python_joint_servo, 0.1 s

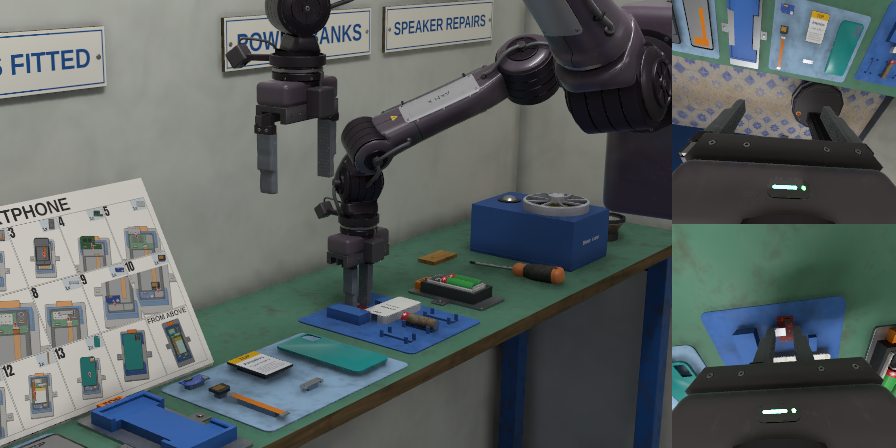R joints 86 -7 -130 39 -59 26 -27, 602 -35 15, 0 0 -100, -13 -99 0, 25. L joints -11 135 12 109 -70 40 126, 425 381 327, 0 0 -100, 0 -100 0, 110. Torso joints 752. Base. Camera -376 1479 614, 54 -80 -25, -83 -56 1
right.servo_j([1.499, -0.125, -2.269, 0.689, -1.032, 0.461, -0.475])
right.gripper.move(0.025)
left.servo_j([-0.185, 2.353, 0.214, 1.906, -1.225, 0.698, 2.197])
left.gripper.move(0.110)
torso.move(0.752)
base.move(0.000, 0.000, 0.000)

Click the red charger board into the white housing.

right.gripper.move(0.007)
